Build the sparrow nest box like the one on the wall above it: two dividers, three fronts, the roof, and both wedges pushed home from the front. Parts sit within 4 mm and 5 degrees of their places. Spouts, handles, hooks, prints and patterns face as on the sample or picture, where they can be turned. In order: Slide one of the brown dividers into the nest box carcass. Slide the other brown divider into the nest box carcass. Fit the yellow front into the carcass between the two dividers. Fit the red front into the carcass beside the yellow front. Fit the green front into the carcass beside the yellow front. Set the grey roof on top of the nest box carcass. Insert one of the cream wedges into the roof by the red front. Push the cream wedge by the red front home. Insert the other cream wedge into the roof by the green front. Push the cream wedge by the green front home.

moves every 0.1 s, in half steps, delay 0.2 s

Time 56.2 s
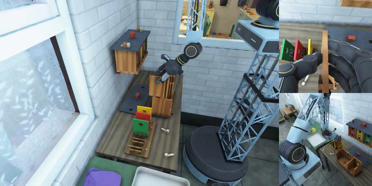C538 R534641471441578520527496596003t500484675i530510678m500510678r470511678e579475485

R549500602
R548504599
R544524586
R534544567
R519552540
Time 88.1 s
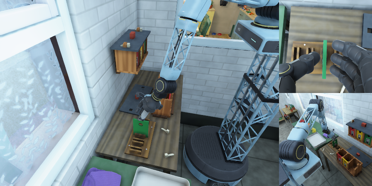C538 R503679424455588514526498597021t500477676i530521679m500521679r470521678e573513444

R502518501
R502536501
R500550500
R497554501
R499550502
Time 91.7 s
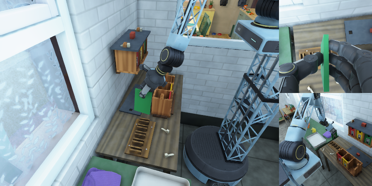C538 R509640433453586520547505588002t500485675i530511678m500511678r470512678e585477451

R541502575489524519500e485494556
R548500579489528519500e487494548
R555500583489530519500
R554500589490530518500
R553502595491530513500
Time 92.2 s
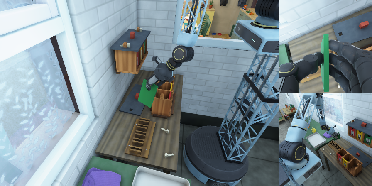C538 R520640452444580524564522574002t500485675i530511678m500511678r470512678e582475465

R555502596492532510500
R556500593493532508500
R555500592493532505500
R554500593493532501500
R553500595496532495500
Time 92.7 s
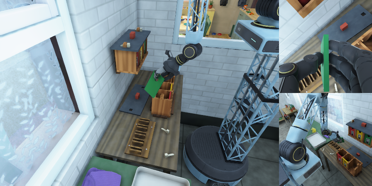C538 R535640477444576534578535551002t500485675i530511678m500511678r470512678e580474479

R554500593497530489500
R553500591496530486500e513478543
R550498591495532484500e517474544
R551498594494532481500e519476545
R549498590494530478500
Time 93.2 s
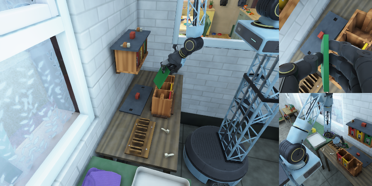C538 R549640502460581544592531526002t500485675i530511678m500511678r470512678e582469492

R546498587494530478500
R544498581493528476500
R541500579491528475500
R539500578491528475500
R538506576491526475500
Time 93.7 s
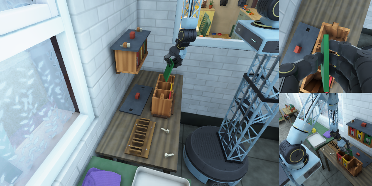C538 R563640525489589545599513498002t500485675i530511678m500511678r470512678e587464504

R533526568493524480500
R526544553494522485500
R517548532498516492500
R508540514499510497500
R504522505
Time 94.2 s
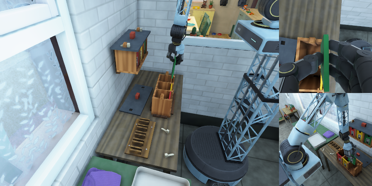C538 R572647542515591538597495476002t500485675i530511678m500511678r470512678e585471521

hold
hold
hold
R499508497499502497500
R499516497498504495500
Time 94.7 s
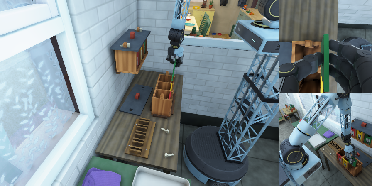C538 R573651543516591538596494473002t500485675i530511678m500511678r470512678e583474522

R500520500
R499516502t500525487i500485494m500484493
R502512501
R501510503
R501508503502500501500
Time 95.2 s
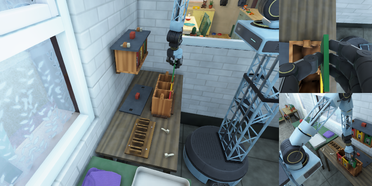C538 R573655543519591537595492471002t500485675i530511678m500511678r470512678e581478524

R500508500
R498508492504500500500
R497510489508500498500
R496518486508500498500
R497528489508500498500
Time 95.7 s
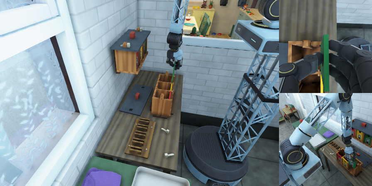C538 R573657543519590539595492471002t500485675i530511678m500511678r470512678e578482520

R498546495
R501566498
R500584500
R501594498
R501596498
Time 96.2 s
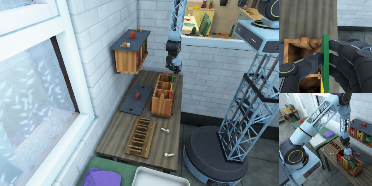C538 R573669541521588543595492470002t500485675i530511678m500511678r470512678e571496516

R500592500
R500574500
R500550500
R500524500
hold
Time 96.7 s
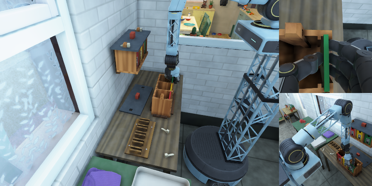C538 R573693541521588543595492470002t500485675i530511678m500511678r470512678e564517514

hold
hold
Rt500515494i500494498m500488495r500494498
Rt500500502i500518506m500510504r500513504
Rt500464510i500565505m500538508r500561506
Rt500438506i500592492m500570502r500602485
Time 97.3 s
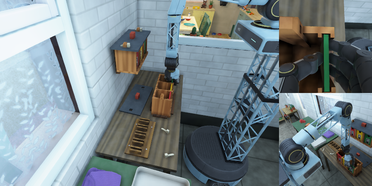C538 R573694541520588543595492471003t500485675i530512678m500512678r470513678e564518514

Rt500431499i500582481m500558499r500584481
Rt500454494i500547480m500538494r500547480
Rt500474493i500521487m500520494r500516490
Rt500485494i500508494r500513490
Ri500506495r500511491
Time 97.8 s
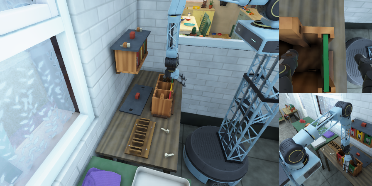C538 R573694541520588543595492471140t500418680i530612668m500581682r470612667e564518514

R500486500t500499498i500510492m500499499
R500462500t500505499m500494499
R498442499502494501500t500509499m500491499
R496432498504482502500t500510499m500491499
R493434496504472502500t500509499m500490499
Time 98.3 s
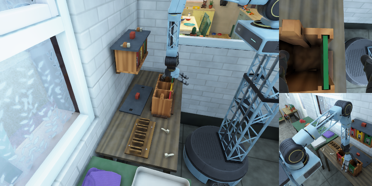C538 R572689541520588543595493471148t500413677i530621660m500584679r470624657e565511513

R491438495505466503500t500508500m500490500
R492442498506462506500t500507500m500490500
R490446497506462506500t500506500m500489500
R485454494505462503500t500506499m500489500
R474470490505462503500t500507499m500489500
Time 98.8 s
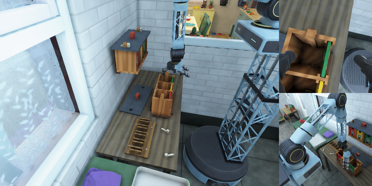C538 R570673540503587550600497500119t500426676i530623659m500569678r470624657e568496500

R465486485506462506500t500508499m500489500
R454500479506462506500t500508500m500488500
R452508476506462506500t500509500m500488500
R451510478506462506500t500509500m500495500
R450510479506462506500t500510500m500495500
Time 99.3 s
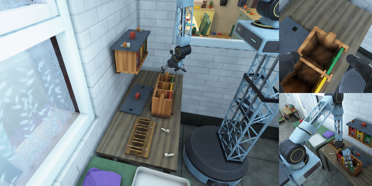C538 R561667537482584552594499534092t500436676i530623659m500551678r470624657e569494497

R450510479504460505500t500509500
R448510478503460506500t500509500
R448510478503462506500t500501500
R450510479506462506500t500507500i500500499m500487499r500497503
R450510479506462506500t500501500i500502498m500499500r500501500
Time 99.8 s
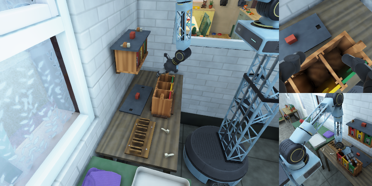C538 R547670530461580545576501565073t500448676i530623659m500545678r470624657e567500498

R450510479503460506500t500505500m500502500
R449508481503460506500i500503497r500501499
R446512482504462505500i500505496e493522508
R436518479504464505500e492526502
R429536484503472504500r500502498
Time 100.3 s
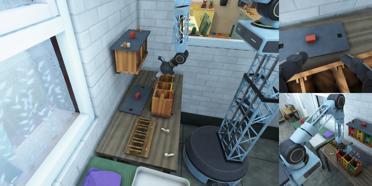C538 R533672525443576531548499588068t500452676i530621661m500544678r470624658e565505499

R428562502500486500500
R430582516
R430590519499498497500i500502498r500503497e485588515
R433588518498500495500e488586505
R433584518498500492500
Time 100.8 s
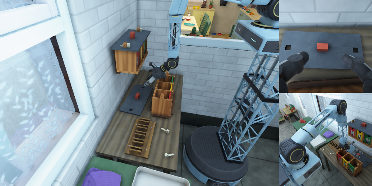C538 R514687524438575523533498594067t500453676i530624658m500544678r470623659e562522502

R441572516496500491500
R456554514496502491500
R475532509497502494500
R490512501
hold
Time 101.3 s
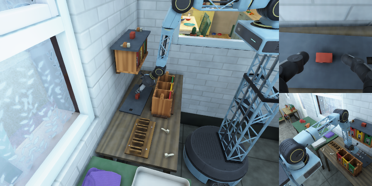C538 R499706528444580521533498594067t500453676i530623659m500544678r470622659e561538504

hold
hold
R499520502
R499540502
R500552500
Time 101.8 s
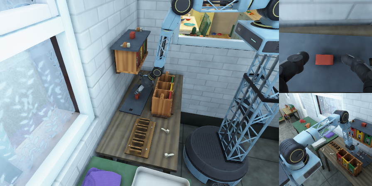C538 R498708528445581521533498594067t500453676i530623659m500544678r470622659e561540504

R500552500500500500500e501554489
R501550498e502552488
R501542498e504540493
R502524501e503522499
Re501508503
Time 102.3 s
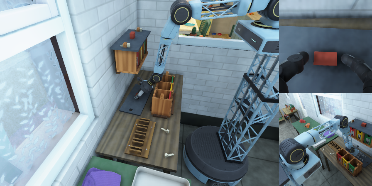C538 R498722528445581521533498594067t500453676i530623659m500544678r470622659e561553503

hold
R500500500501500498500
hold
hold
Rt500502500i500502498m500499500r500502498
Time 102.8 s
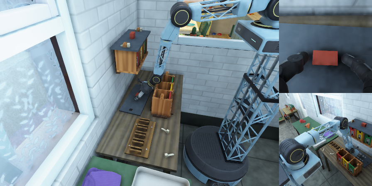C538 R498723528445581521533498594067t500453676i530623659m500544678r470622659e561554503

Rt500505500m500495500
hold
Rt500505500m500495500r500503497
Rt500505500m500495500
Rt500505500
Rt500505500m500495500
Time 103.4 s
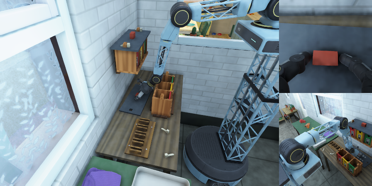C538 R498723528445581521533498594056t500458676i530622659m500538678r470621660e561554503

Rt500505500m500495500
Rt500505500
Rt500505500m500496500
Rt500501500m500499500
Rt500510497i500501499m500484495r500502498
Rt500521493i500497502m500468488r500498501
